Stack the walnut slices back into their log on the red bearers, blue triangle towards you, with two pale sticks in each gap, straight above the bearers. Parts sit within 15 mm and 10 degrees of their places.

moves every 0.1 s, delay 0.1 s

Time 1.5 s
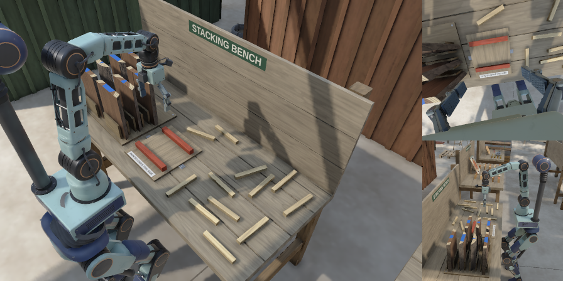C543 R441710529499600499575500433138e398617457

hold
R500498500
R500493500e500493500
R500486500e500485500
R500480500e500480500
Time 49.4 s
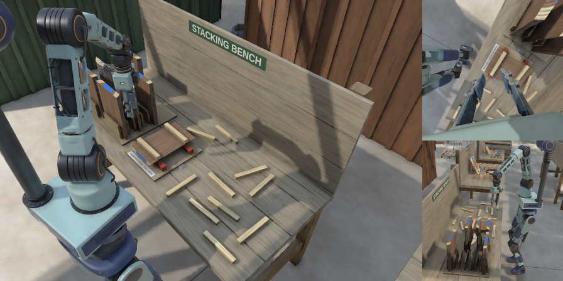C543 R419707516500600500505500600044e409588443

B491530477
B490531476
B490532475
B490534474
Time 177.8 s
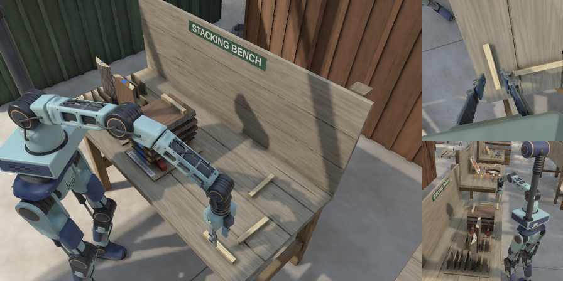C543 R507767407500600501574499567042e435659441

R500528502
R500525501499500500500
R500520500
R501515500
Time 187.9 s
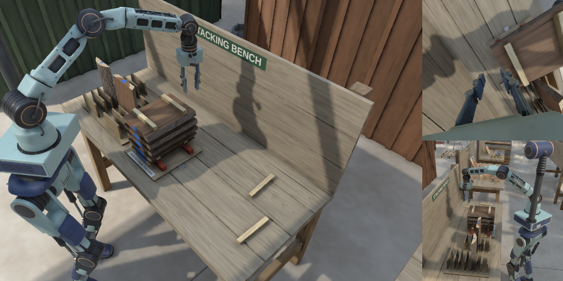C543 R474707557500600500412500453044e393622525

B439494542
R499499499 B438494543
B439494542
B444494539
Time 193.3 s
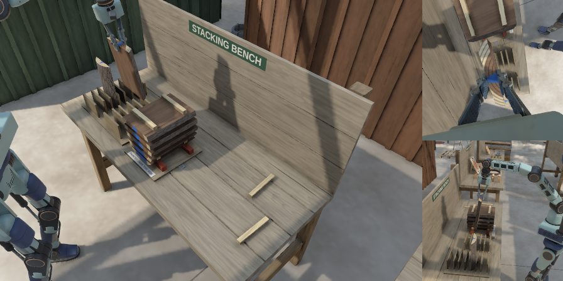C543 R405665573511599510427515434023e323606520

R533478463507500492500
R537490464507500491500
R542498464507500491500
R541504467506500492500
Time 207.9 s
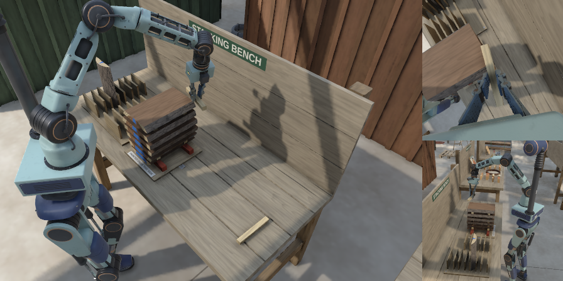C543 R482704536487596524587500549019e413603497

R452505523500487500500e477490500
R461508518500490501500e484494502
R474511512500493501500
R487514506500496501500
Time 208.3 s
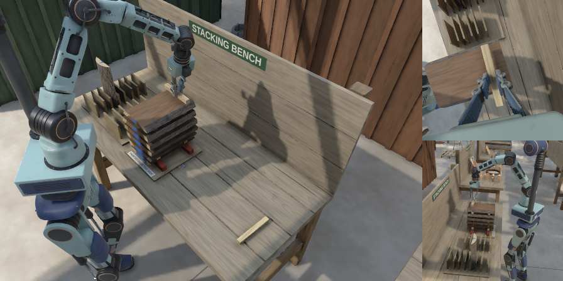C543 R462705545483596521576500565019e403598497

R495513502
R499510500
hold
hold
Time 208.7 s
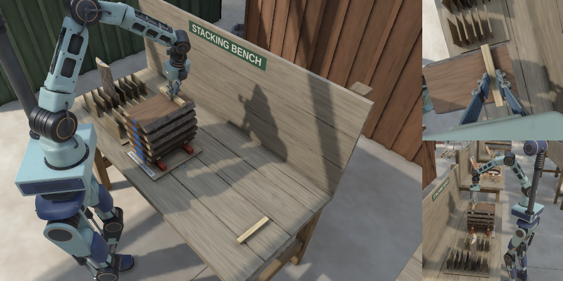C543 R458711547481596520574500568019e403599499

hold
R500501500500500499523
hold
hold
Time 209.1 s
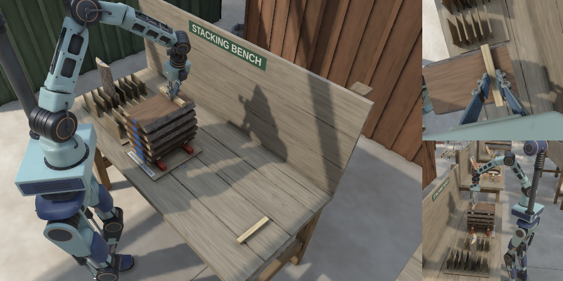C543 R458711546481596521574500567020e404599498

hold
hold
hold
R501494500
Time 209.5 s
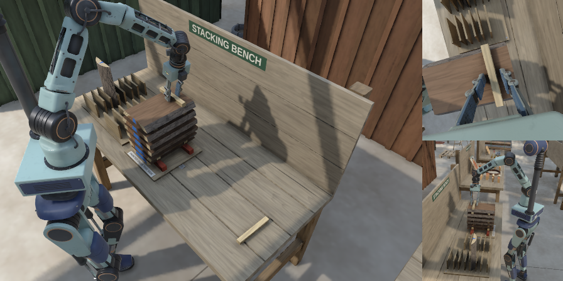C543 R458711546481596521574500568042e403599498

R502483498
R507478492500502500500
R515482482500505500500
R524490473500508501500
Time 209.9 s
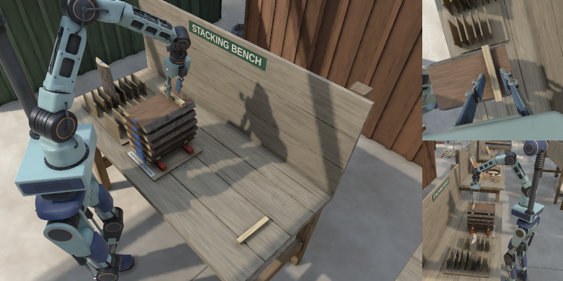C543 R460705545482596521575499567042e402597496

R530495465500511501500e510500492
R531501459501512501500e513501492
R529510458502513501500e516503492
R528517459502514501500
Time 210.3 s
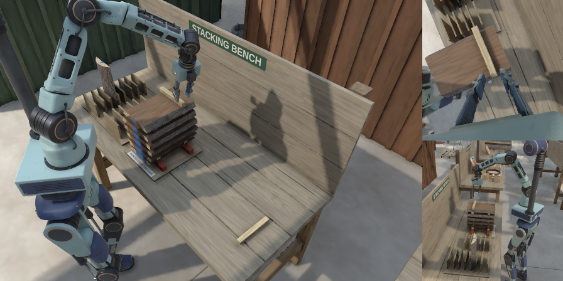C543 R471702531484596524584500555042e407597492

R526520460502514501500
R525522458502515501500
R524523458502516501500
R523524460502516500500e522510494
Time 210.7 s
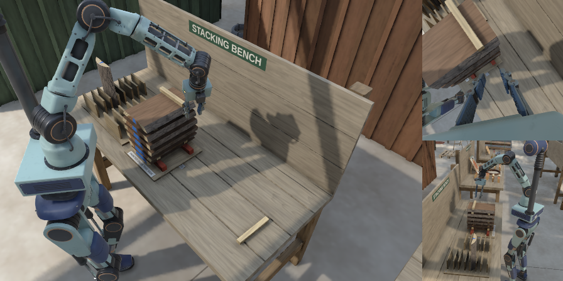C543 R483711512488594531594500535042e416600488

R523525460502516500500e523512494
R523526460502517500500e524513490
R523527459503517500500e525514487
R523527459503517500500e525516486
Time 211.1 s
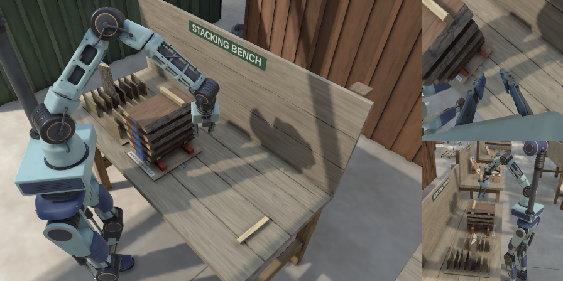C543 R493722495496593536599500511042e427605484

R522526460503517499500e525516485
R522526459502518499500
R523526459502518499500
R523526460503517499500
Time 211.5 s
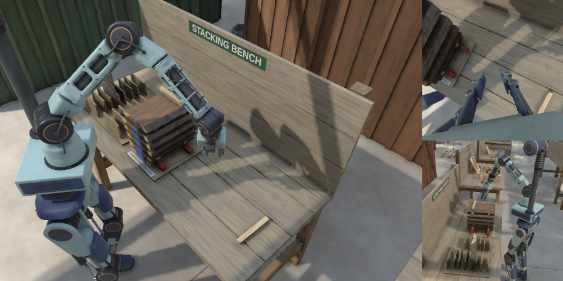C543 R503733477506591540599500484042e438612477

R522526460503516499500
R521525459502516498500e520522480
R521525459502516498500e519524481
R522524459502516498500
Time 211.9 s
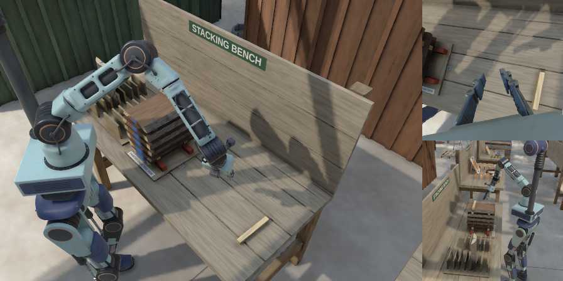C543 R513745459517589541592501460042e448622467

R522524458502516498500
R521524457502515498500
R521523458501514498500
R521523458501513499500e512529478
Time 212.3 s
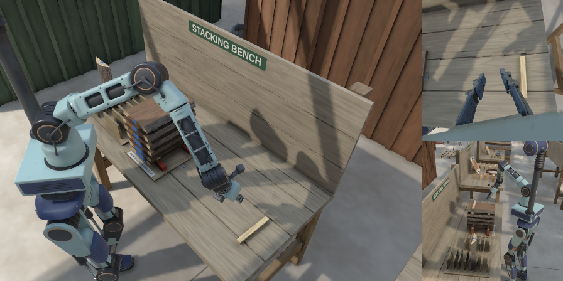C543 R522756440528588539580501440042e456633455

R521523458500513499500
R518520464500511499500
R514515474500507499500
R509510484499504499500
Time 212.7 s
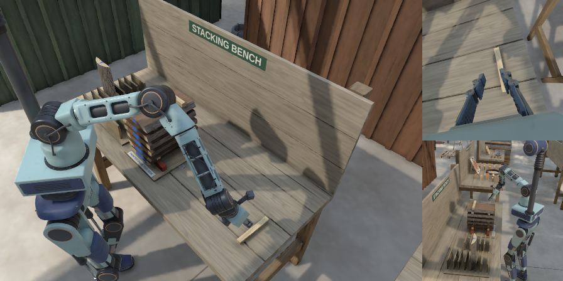C543 R531766422536587534568501426042e460646445

R504505493
hold
hold
R500500501
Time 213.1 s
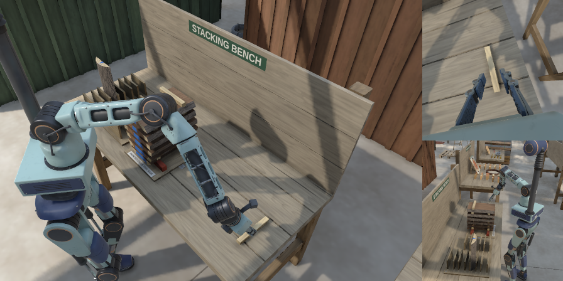C543 R533768418538587532565500424042e461649443

hold
R500502501
R504509504
R508518508501501500500
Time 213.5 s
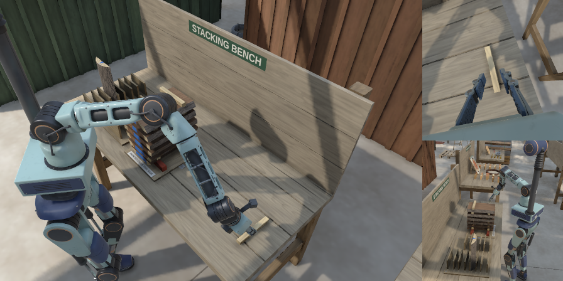C543 R533769418538587532565500424042e461649443

R510523510
R510522509
R508519508
R506514505e502514504
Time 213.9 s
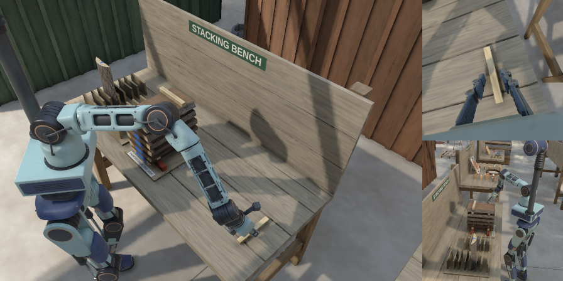C543 R538779423538587533564501424042e463657443

R503507502
R501502501
hold
hold
R500500500500500500460
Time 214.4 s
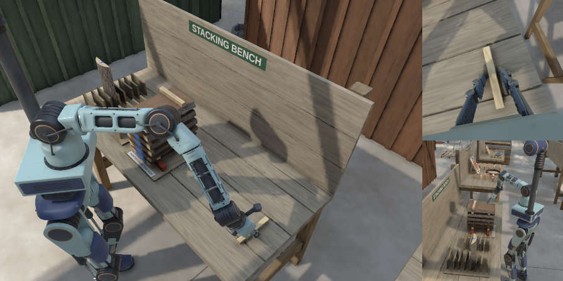C543 R539782423538587532564500423042e463661443

R500500500500500500460
R500500500500500500461
hold
hold
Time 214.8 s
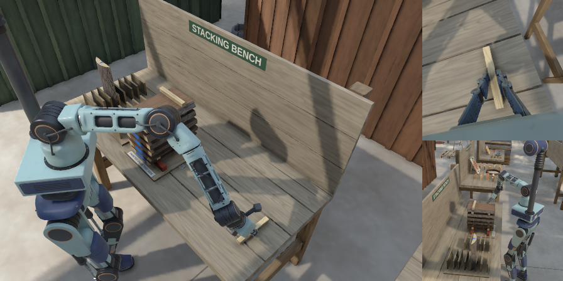C543 R539782423538587532564500423019e463661443

hold
hold
hold
R499494500
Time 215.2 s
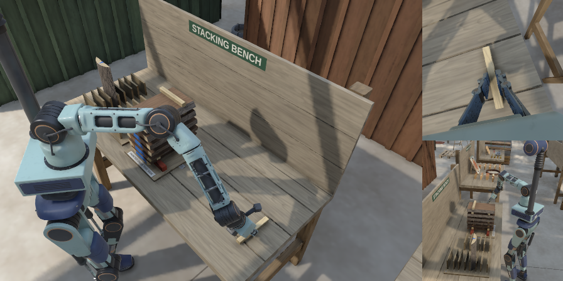C543 R539782424538587532564500423019e463661443

R496484498
R490475503499497500500
R481473513500493500500
R474471522500491501500
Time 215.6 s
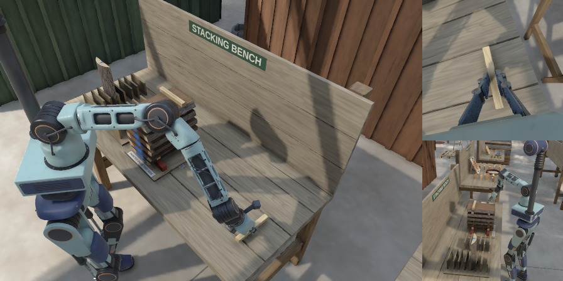C543 R536775424538587532566500424019e463655445

R470469526500489501500
R468467529500486501500e488464519
R468468529500485501500e486466518
R468468528500485501500e485468516
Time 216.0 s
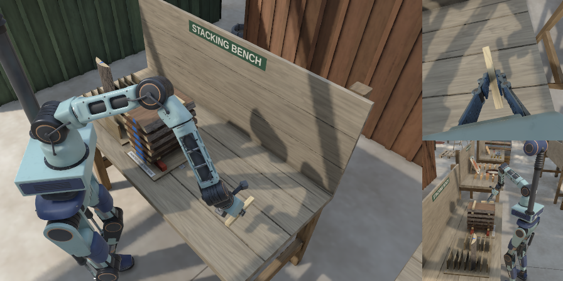C543 R524762435532587538577499436019e458638452

R467467528501485501500
R467467529501484501500
R468468529500483501500
R468468528500483501500
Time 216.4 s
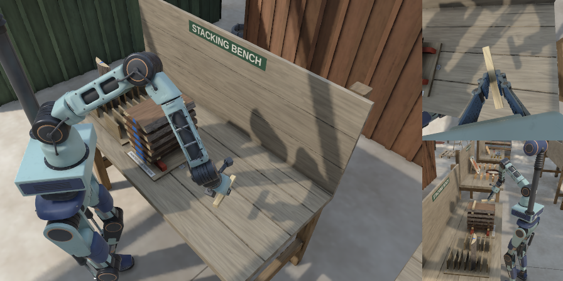C543 R510747447523587544589499455019e450623458

R467468528500483501500
R467468528500483501500e475474514
R467468529500482501500e474475514
R468468529500482501500e473476511
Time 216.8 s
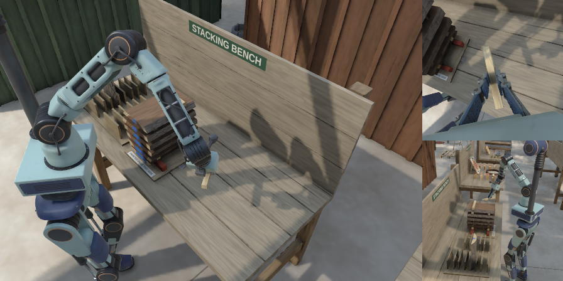C543 R495733460511587548598499478019e439610464

R467468528500482501500e470476509
R467468529501482501500e468478507
R468468529500483501500e467479505
R467469530500483501500e466480503
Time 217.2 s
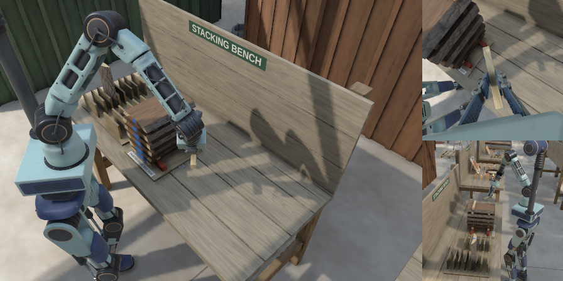C543 R481719473498587549600499505019e425599468

R465471531500483500500e467481501
R464477531500483501500e469484500
R463482533500484501500e471488499
R463487535501485501500
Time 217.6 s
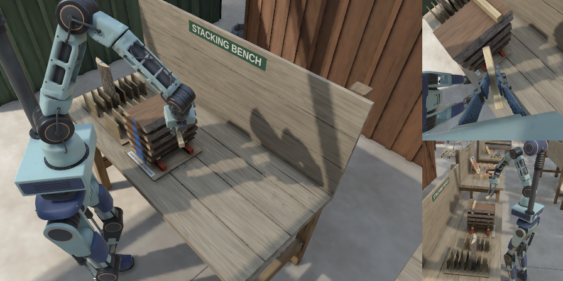C543 R466707486486587547595500530019e410590469

R461492536501485501500
R462497536500485500500
R462501536500486500500
R461503536501487501500
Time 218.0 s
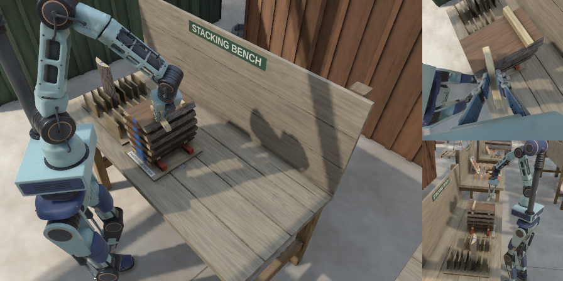C543 R449703502475587542586500551019e399586468

R463505535501489500500
R469508529501491500500
R480511519500494500500
R490514510500497501500
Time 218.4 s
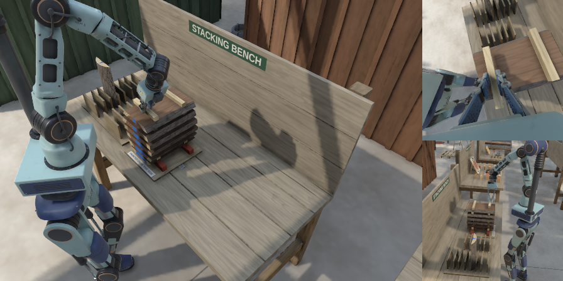C543 R433705517468587537576500565019e394585469

R497513503
R500509500501500500500
R500504499
R500501500
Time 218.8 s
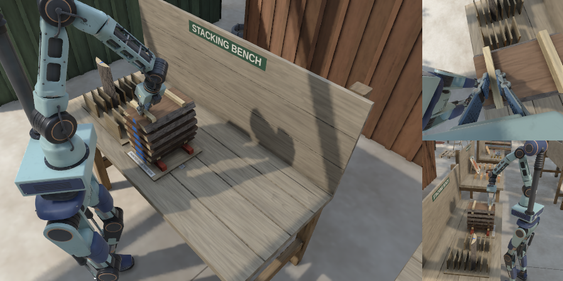C543 R430711519466587537574500567019e397587473

hold
hold
R500501500499500500530
hold
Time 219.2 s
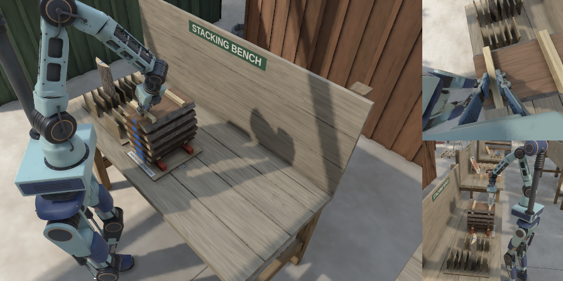C543 R430711519466587537574500567019e397587473

R500500500
hold
hold
hold
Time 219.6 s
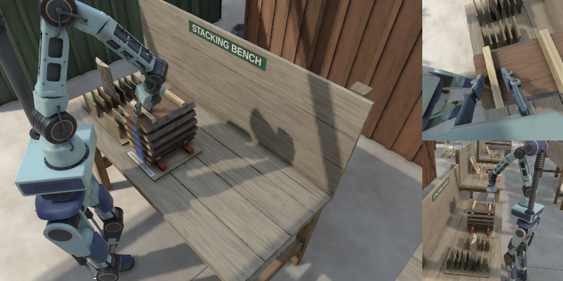C543 R430711519466587536574501567049e397587473

R501495499
R503486498
R504481500500500499500
R504481505499500498500
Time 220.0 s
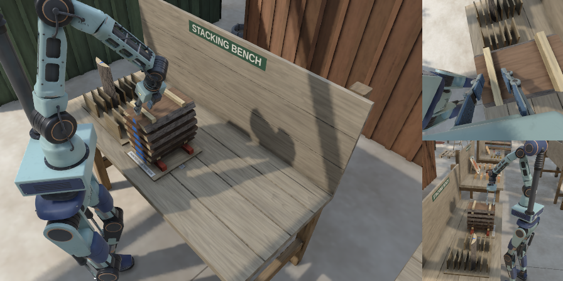C543 R431707519466587536574500567049e395586471

R505482513498500498500
R505486519496500497500
R504491517
R502496509499500499500
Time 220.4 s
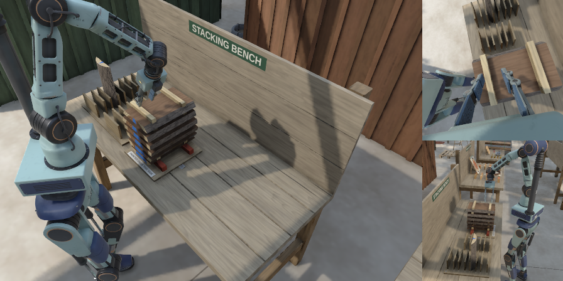C543 R433700525470590533574500567049e392585469

hold
hold
hold
B498501500
B494504500
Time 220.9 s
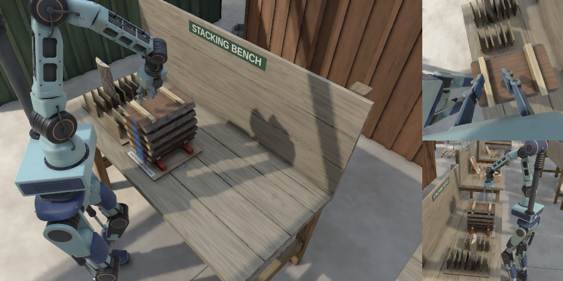C543 R433700526470590532574500567049e392585470

B488509500
B481514500
B475519500
B470522500
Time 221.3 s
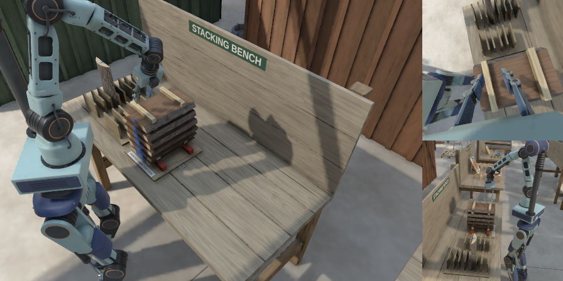C543 R428700529470590533574500567049e386585473

R499500500 B466526500
B462529500
B458531500
B455533500
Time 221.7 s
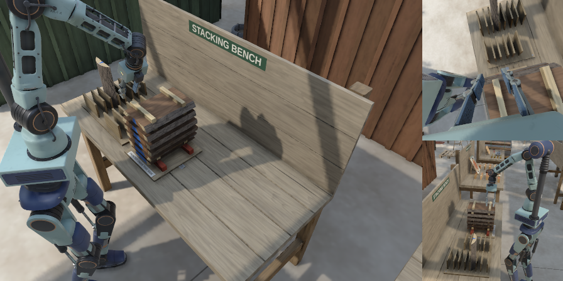C543 R412700538470590533574500567049e370585482

B452535500
B451537500
B452537500
B450537499
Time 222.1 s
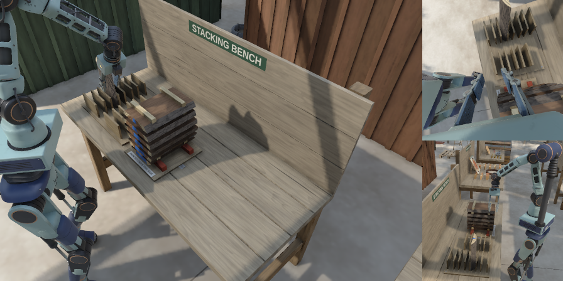C543 R389700550470590532574500567049e347585494

B451536499
B454534500
B457533500
B461529500
